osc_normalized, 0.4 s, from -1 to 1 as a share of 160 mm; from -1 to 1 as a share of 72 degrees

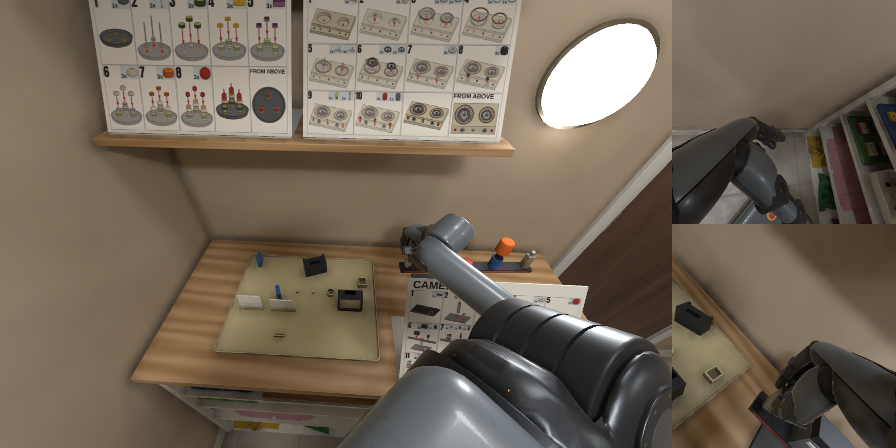R 358 -538 1090, 3 -4 -100, 86 -51 5, 13, tips 17 31 124, 25 61 125, 6 59 125, -14 43 56. L 245 303 725, 26 -76 -60, -49 -64 59, 96, tips 17 13 122, 29 -106 123, 6 -107 125, -18 -107 121. Base. Head -40 42. Camera 114 -54 1656, 57 -48 -67, -64 -77 0

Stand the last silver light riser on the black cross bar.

[-0.002, 0.000, -0.046, 0.000, 0.000, 0.000, 1.00, -0.010, -0.005, 0.002, 0.000, 0.000, 0.000, 0.000, 0.000, 0.000, 0.000, 0.000, 0.000, 0.000, 0.000, 0.000, 0.000, 0.000, 0.000, -1.00, 0.000, 0.000, 0.000, 0.000, 0.000, 0.000, 0.000, 0.000, 0.000, 0.000, 0.000, 0.000, 0.000, 0.000, 0.000, 0.000, 0.000]
